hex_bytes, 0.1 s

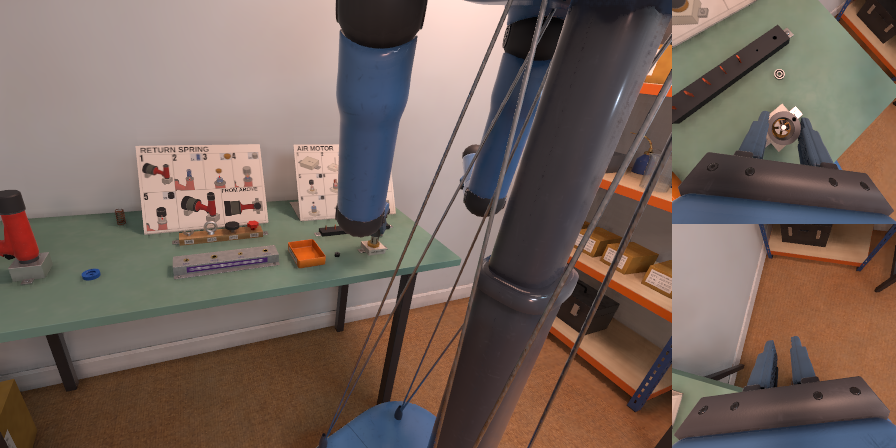R 559 463 1222, 36 87 34, 69 0 -73, 22. L 175 514 1063, 26 84 47, 88 0 -48, 41. Base. Camera 603, 3 43 90, 100 -8 0

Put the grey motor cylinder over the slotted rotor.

800800800800800800C417F67FE816800800800AA8800800800
